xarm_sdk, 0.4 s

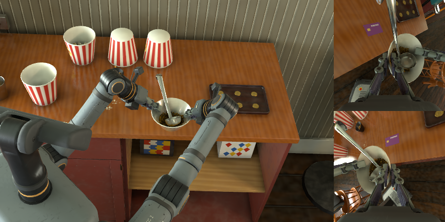R 670 97 1061, 11 63 -77, 53 -69 -49, 7. L 608 207 1057, 60 -25 -76, 27 -83 48, 7. Camera -90 -485 2125, 50 45 -74, 71 -70 4
right.set_servo_cartesian([670.3, 96.7, 1060.8, -147.4, -24.4, 22.9])
right.set_gripper_position(52)
left.set_servo_cartesian([608.1, 206.8, 1057.2, 147.6, -25.5, 33.4])
left.set_gripper_position(60)

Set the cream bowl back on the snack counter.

right.set_servo_cartesian([669.9, 96.0, 1061.5, -146.9, -24.1, 23.3])
right.set_gripper_position(174)
left.set_servo_cartesian([607.0, 207.2, 1057.7, 147.4, -25.6, 33.0])
left.set_gripper_position(0)
